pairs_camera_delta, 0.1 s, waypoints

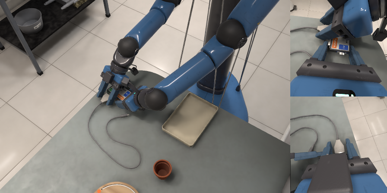R -156 7 1144, -43 83 35, -72 -55 42, 46. L -75 6 1142, -50 -1 87, 69 -61 39, 67. Camera 958, -5 -57 -82

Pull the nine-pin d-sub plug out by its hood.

R: position x=+0 y=+0 z=+0 rotation rx=+0.0 ry=+0.0 rz=+0.0 grip=-38 | L: position x=+0 y=+0 z=+0 rotation rx=+0.0 ry=-0.1 rz=-0.3 grip=-10
